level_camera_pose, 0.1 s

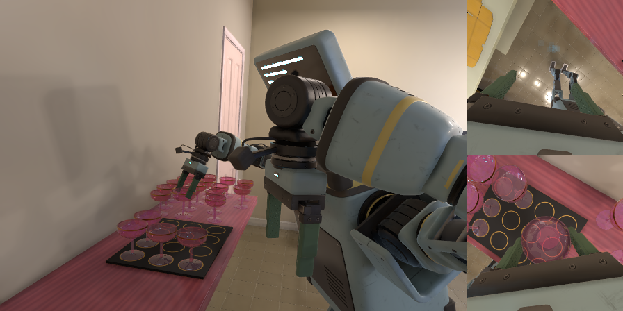R -170 311 1125, -37 90 -23, -54 0 84, 87. L 88 193 430, 0 100 0, -22 0 98, 110. Base. Camera 465, 1 14 99, 100 -6 0
R457578531463590477446500584087 L522548358500600500478500598110 B500500500

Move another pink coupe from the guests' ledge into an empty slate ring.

R458579518463590476446500584081 L522548357
